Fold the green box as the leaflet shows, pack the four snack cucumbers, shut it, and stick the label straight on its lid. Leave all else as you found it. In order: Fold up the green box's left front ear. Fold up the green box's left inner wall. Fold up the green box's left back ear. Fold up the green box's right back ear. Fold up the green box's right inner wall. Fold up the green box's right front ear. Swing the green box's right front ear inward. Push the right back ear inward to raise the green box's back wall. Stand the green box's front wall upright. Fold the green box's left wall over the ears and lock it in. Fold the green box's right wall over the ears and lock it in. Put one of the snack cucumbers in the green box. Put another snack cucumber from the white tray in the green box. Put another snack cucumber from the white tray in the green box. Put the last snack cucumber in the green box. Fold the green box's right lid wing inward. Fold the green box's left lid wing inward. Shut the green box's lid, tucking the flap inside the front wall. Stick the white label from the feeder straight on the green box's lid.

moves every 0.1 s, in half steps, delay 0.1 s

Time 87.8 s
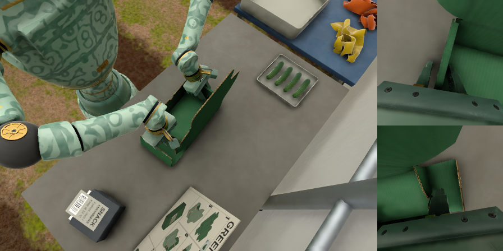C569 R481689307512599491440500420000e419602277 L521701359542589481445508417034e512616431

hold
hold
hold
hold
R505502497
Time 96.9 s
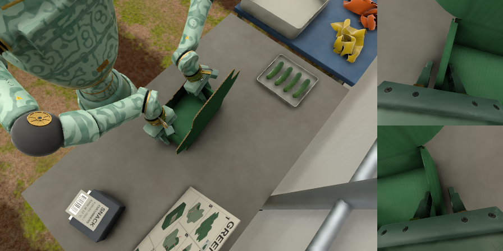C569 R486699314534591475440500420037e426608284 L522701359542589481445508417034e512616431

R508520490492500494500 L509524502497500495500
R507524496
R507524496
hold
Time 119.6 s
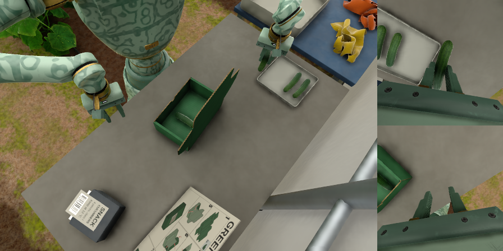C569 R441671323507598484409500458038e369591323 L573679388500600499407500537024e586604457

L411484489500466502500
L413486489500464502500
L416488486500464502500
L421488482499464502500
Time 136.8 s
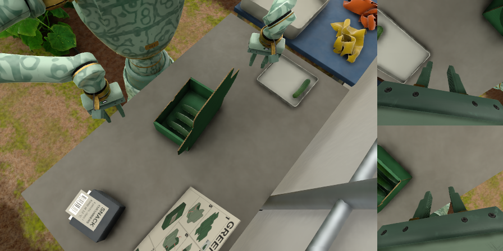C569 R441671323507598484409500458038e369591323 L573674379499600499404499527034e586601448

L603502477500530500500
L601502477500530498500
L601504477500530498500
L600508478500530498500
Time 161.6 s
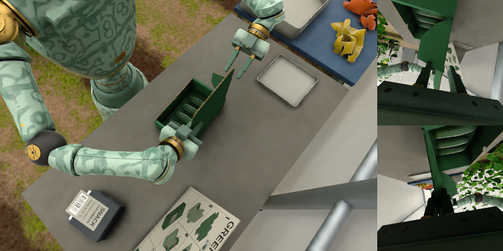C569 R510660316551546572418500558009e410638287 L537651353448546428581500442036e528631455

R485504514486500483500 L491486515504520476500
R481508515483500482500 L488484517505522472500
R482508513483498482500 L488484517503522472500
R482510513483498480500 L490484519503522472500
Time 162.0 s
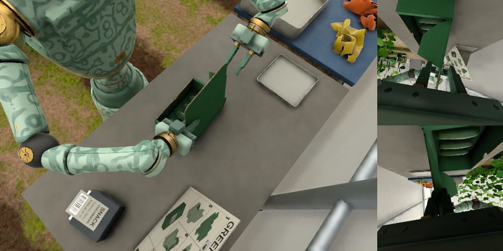C569 R507661318557546568419515557009e405640286 L535649356448557436572489431036e529628454

R483510514483498480500 L492484516503522472500
R483512514483500482500 L489486515505522470500
R483512514483500482500 L486486512505522470500
R482514513483498482500 L481490505503522472500
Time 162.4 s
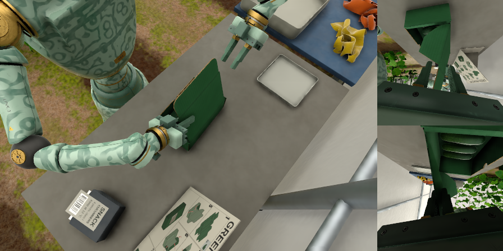C569 R504662321564545562423535554009e397644286 L533645360452570447555477420036e530623454

R484516512483498482500 L473494498503522472500
R486518512483500482500 L470494495503522472500
R486518512483500482500 L469492493503522472500
R488518509484500483500 L471492493503522472500
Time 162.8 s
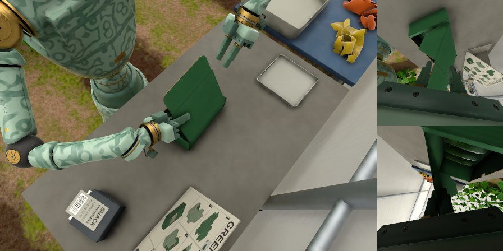C569 R501664323571541557430552549009e390647287 L527644359460581456535469412036e531619451

R488518509484498483500 L471494493505522470500
R488518509484498483500 L469494491505520470500
R488516509486500485500 L467494492503520472500
R491512506489500490500 L464498488503522472500
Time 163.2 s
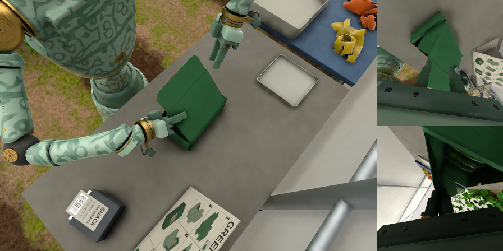C569 R498667326577536553440568541009e383652290 L519643357475590465511467406036e532614445

R495508505495500495500 L459504485503522472500
R497508503495500497500 L456504482503522472500
R497508503495500497500 L458504481503522470500
R497508503495500497500 L458502481503522470500
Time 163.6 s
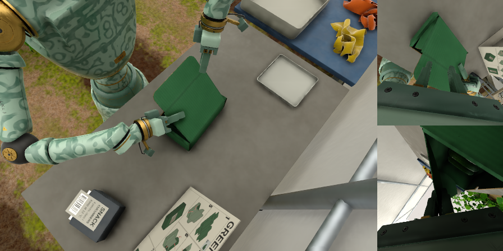C569 R497668326579534551443573539009e381654291 L510644353490595471487470405036e531611437

R497508503495500497500 L456502482503520472500
R497506503495498497500 L456502482503520472500
R497506503495498497500 L461502483503520472500
L477500489502512483500
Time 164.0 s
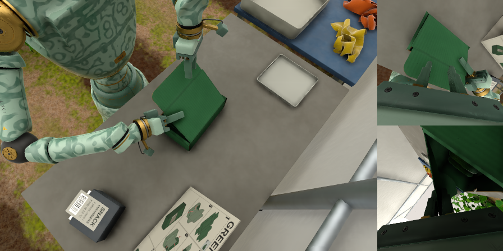C569 R496669327580533550446576536009e380655292 L501644349507596474467478408036e529606427

R498504500 L491500498
R498502500500500500500
hold
hold
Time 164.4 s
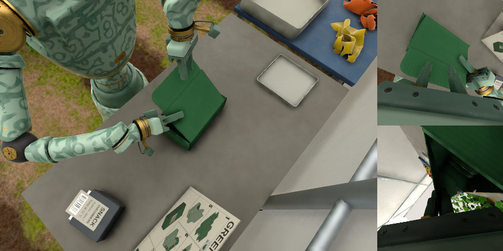C569 R496670327580533550446576536009e380655292 L500644349509596474465479409036e529606425

R500502500 L483506490501510489500e490504476
L466512478503520477500e480500451
L458514473503522472500e475492442
L461512475503520472500e471490441
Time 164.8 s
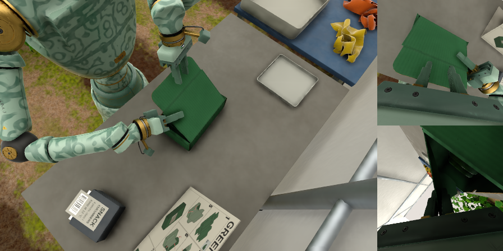C569 R496670327580533550446576536009e380655292 L494647345519595475453486413036e525605417

L461512475503520472500
L459514477504520474500
L461528493502514483500
R498502500 L466540511501506494500
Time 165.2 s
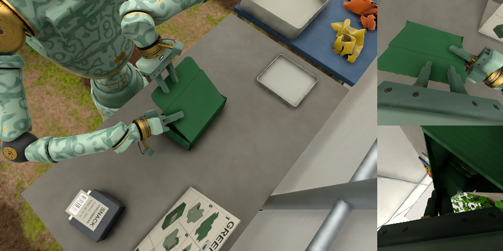C569 R496670327580533550446576536009e380655292 L486650340531591474441498420036e520603408

R498504500498500500500 L473554517500502498500
R500502500498500499500 L484564512e498548499
R500498500499502496500 L499570502e497562503
R499498502501502494500 L511570493
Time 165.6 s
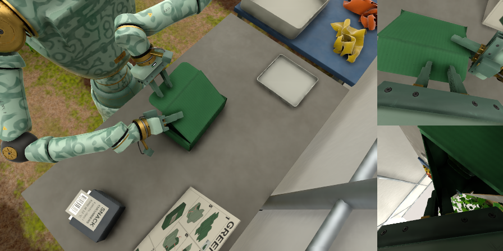C569 R496671327580533549447578533009e379655293 L482664342533591473439499421036e518613405

R497502505498500492500 L519562487
R495504505495500489500 L521554486
R492510508490498484500 L515550492
R490516511486498479500 L506548499
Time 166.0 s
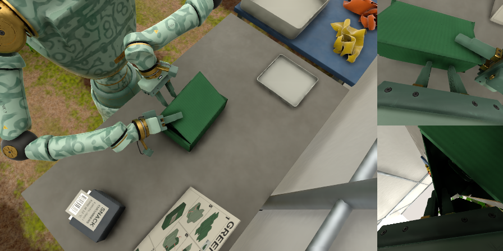C569 R495672327583529547453583530009e378657294 L485674340533591474439499421036e517620406

R489522513484498477500 L502540501500500500500
R490522511485498481500 L499526504
R493514506489498490500 L493490514
L489452523
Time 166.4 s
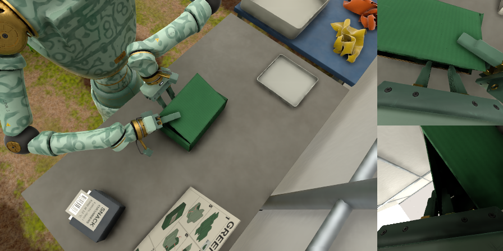C569 R494676328587521545467592521009e374663300 L484681341532591474439499421036e516626407

R497504503 L504424517
L517418510e519444510
L516444504e513466509
hold
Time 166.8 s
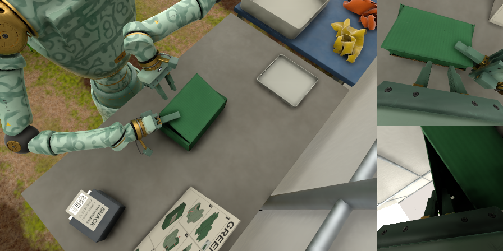C569 R493676329587521545468592520009e373663301 L485666344533591473439499421036e519616408

hold
hold
L533502482
L560506467500502500500
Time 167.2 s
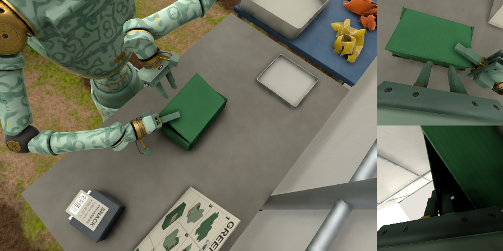C569 R493676329587521545468593520009e373663301 L488665342533591474439499421036e520616410

L553518474
L530526488
L511518495
L504506499
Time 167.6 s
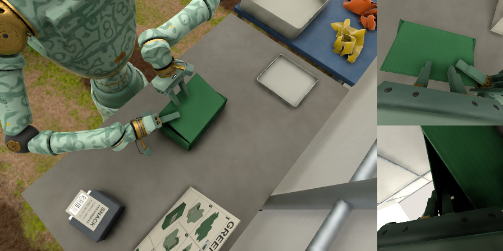C569 R493676329587521545468592520009e373663301 L496669339532591474438499421036e521620412

hold
hold
R491502498500500500540 L497504503
R480502495500498500540 L495508505
R466500486500498502540 L495506503
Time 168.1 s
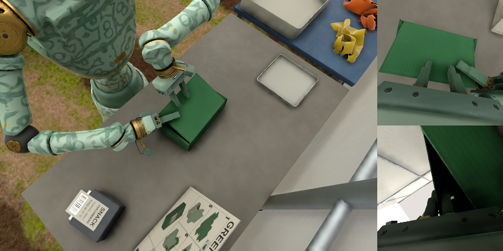C569 R493676329587521545468593520009e372663301 L496670339532591473438499421036e521621412

R454496480500500502512 L497504503
R445494477500500500500
R440488474
R432484467
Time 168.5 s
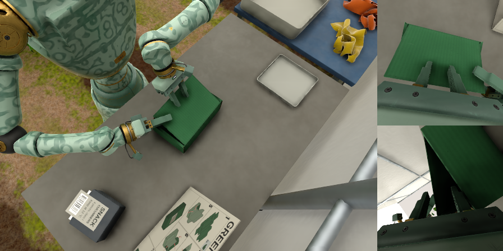C569 R484676324587521545467592520049e363660300 L496671339532591473438499421036e521621412

R427476464 L498504500
R423464463 L493520506
R426458467 L488538509
R454470480 L488550511
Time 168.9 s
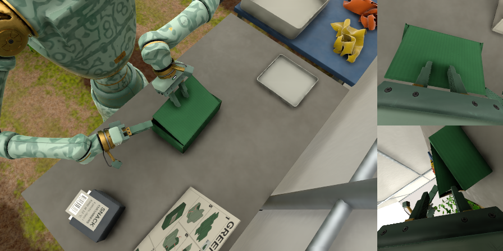C569 R468671316587521545467592520050e348651299 L496672339533591473438499421036e521622413

R486488495 L494542508
L497534505
L499520502
L498484500
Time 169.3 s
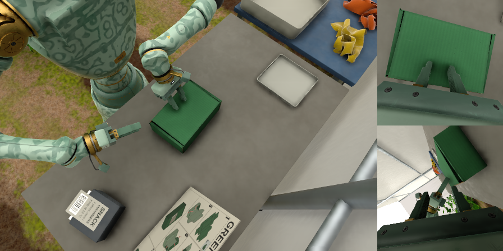C569 R462667313587521545467592520050e343646299 L494682341532591473438499421036e519629414

L502452500502500501500e507476496
L517444496509500510500
L535454491515500519500
L544460487518500524500
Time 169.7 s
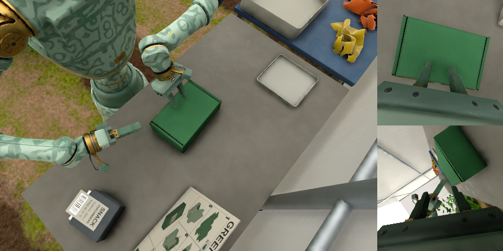C569 R462667313587521545467592520050e343646299 L496673340528593477438499421036e521622413

L546462487521500526500
L544460485521500526500
L540460486518500524500
L525476494512500514500
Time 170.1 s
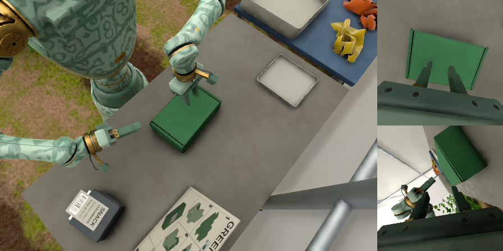C569 R462667313587521545467592520050e343646299 L505666338511599490438499421036e521617412

hold
hold
hold
L500500500500500500500
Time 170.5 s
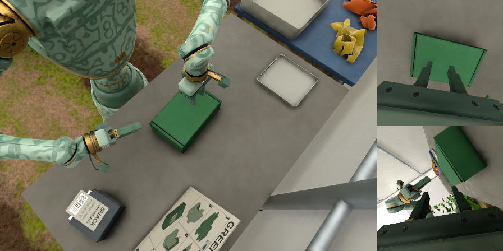C569 R462667313587521545467592520050e343646299 L508663337504600495438499421036e521615410

hold
R498498500
L500498502
hold
R499500502
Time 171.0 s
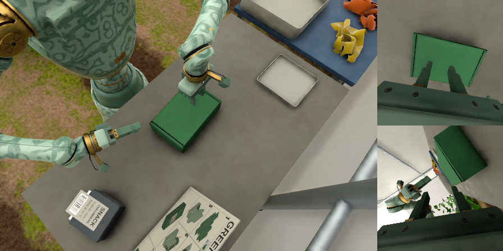C569 R462667313587521545467592520050e343646299 L508663337504600495438499421036e521615410

hold
hold
B498501496
B494502483
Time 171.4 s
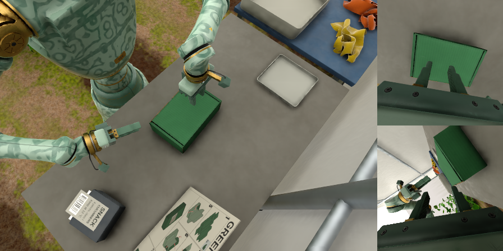C569 R461667313587521545467592520050e342646300 L508663336504600495438499422036e521615410

B487504466
B481506451
B477507441
B476507437
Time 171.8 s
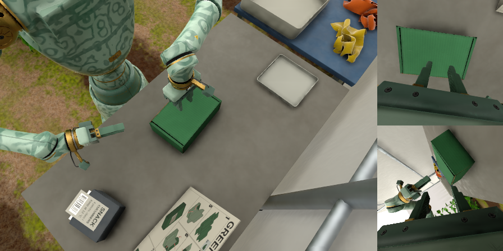C569 R446667313591521535470592524050e329646310 L495663330504600495429499429036e517615404

L500500500 B477507439
B480507446
B484505458
B490503475
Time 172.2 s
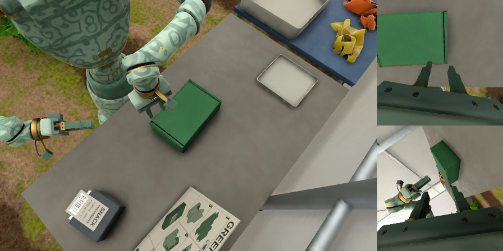C569 R420667316596521517475592529050e303646338 L472663324503600494417499444036e506615390

hold
hold
hold
hold
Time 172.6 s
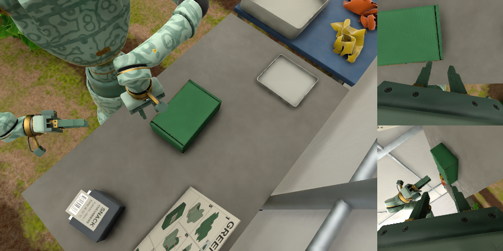C569 R419667316597521515475592529050e301646340 L470663323503600494417499445036e505615389

hold
hold
hold
R488496460495502497484 L543498514500488500500
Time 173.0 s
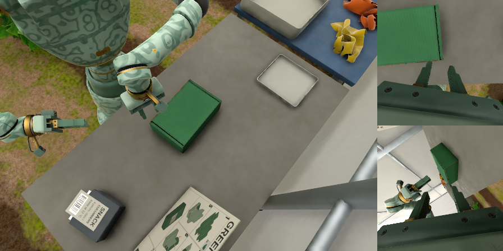C569 R418667316597521515475592529050e301646340 L470663323503600494417499445036e505615389

R478492419490504492500 L583498527500476500500
R477490405487504491500 L598498531500472500500
R475490405487506491500 L598500529500472500500
R470492404487506491500 L598498529500472500500
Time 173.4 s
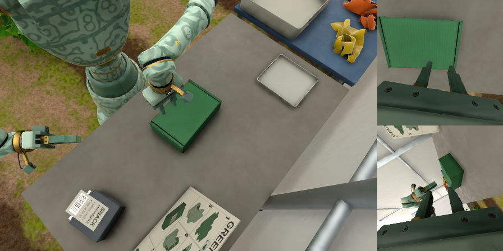C569 R413666297598516511482596522034e306650339 L490663330504600495429499430036e515613399

R470498404485506491500e540528486 L590498529500474500500
R469506407485506491500e550538488 L556498519501484498500
R465514410485506489500e559542488
R461524411485508489500e568538483
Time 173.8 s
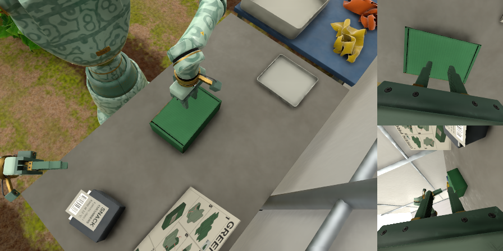C569 R407667276599509506490599512034e316658336 L503663334505600496438500421036e520613406

R462530413485508489500e572528476 L498500500500500500500
R461534417485508489500e578516464 L500500502
R462534423485508491500e580502456
R478522454e552496469
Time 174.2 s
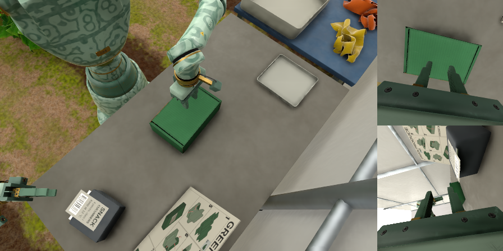C569 R400673260600502501498600503034e329661331 L503663334505600496438500421036e520613406

R495508487
hold
hold
R511528495
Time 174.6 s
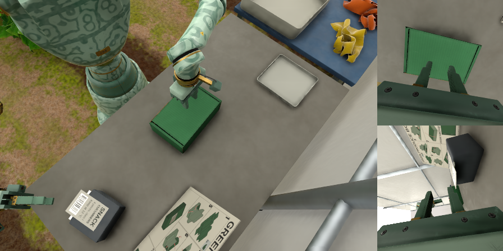C569 R398675256600501499499600500034e335661327 L502663334505600496438500421036e520613406

R527554493
R538550495e556502484
R545534497e550502488
R545518499e535500493
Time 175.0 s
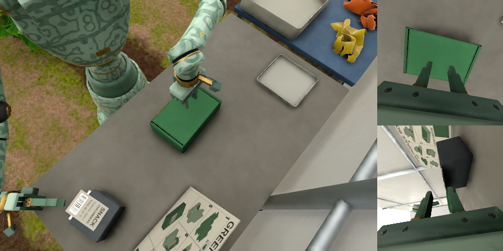C569 R406685255600501500499600501034e346661323 L503663334505600496438500421036e520613406

R537506499e524500496
R521502501e512500499
hold
hold
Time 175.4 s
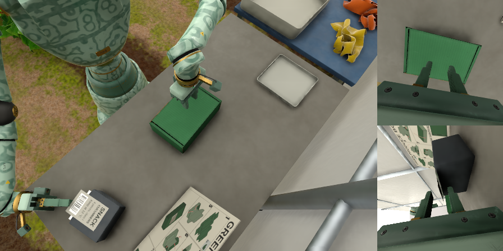C569 R411686255600501500499600500034e349661323 L503663334505600496438500421036e520613406

hold
hold
R500498500500500498466 L500498500500500500464
hold
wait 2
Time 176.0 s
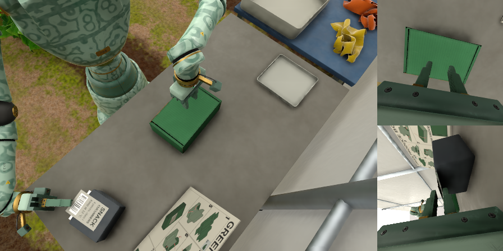C569 R411686255600500499500600500000e350660323 L503662333505600496438500421036e520613405

hold
L499500502
hold
hold
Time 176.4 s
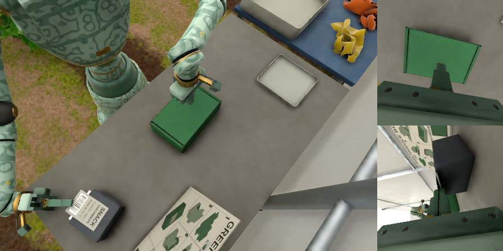C569 R411686255600500499500600501000e350660323 L502663334505600496438500421000e520613406

hold
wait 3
R498496500
R497478503
R494456508
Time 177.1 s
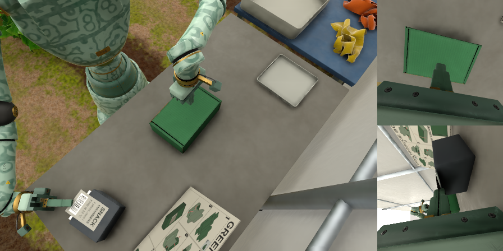C569 R411686255600500499500600501000e349660323 L502663334505600496438500421000e520613406

R496440524
R507434544
R530442565500500500500
R552454576
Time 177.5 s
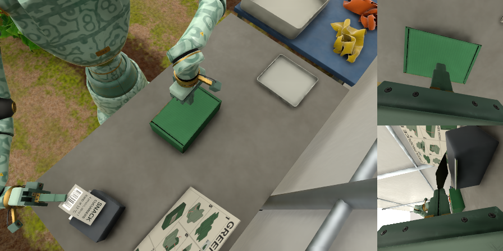C569 R412673262600501499499600500000e340668334 L502663334505600496438500421000e520613406

R565462581
R567466580500502498500
R567468580 L500498500
R567468580
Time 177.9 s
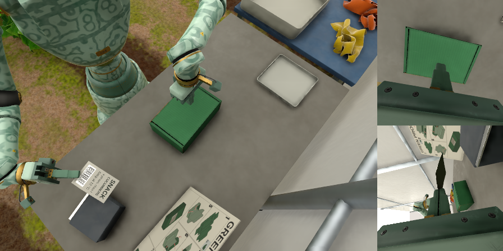C569 R423666277600501498499600500000e339673343 L502663334505600496438500421000e520613406

R569470578500500500500
R569474578e526520539
R571482577500502500500
R573490577
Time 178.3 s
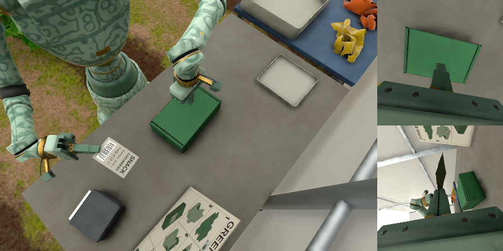C569 R440659296600501497499600500000e345679354 L502662334505600496438500421000e520613405

R574500574500504498500e547520550
R575508572500504498500e558520560
R579518569500504500500e561514563
R578526567500506500500e559508566
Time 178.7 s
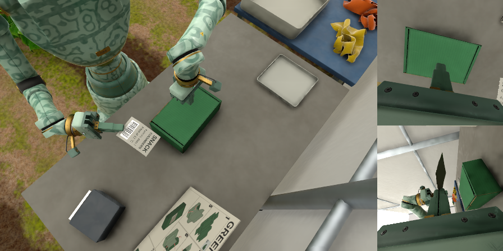C569 R457659312600501494499600500000e356683367 L502663334505600496438500421000e520613405

R578530565500506500500e560504568
R577532563500506500500e548500554
R577534561500506502500e528498530
R575534562500506502500e517496510
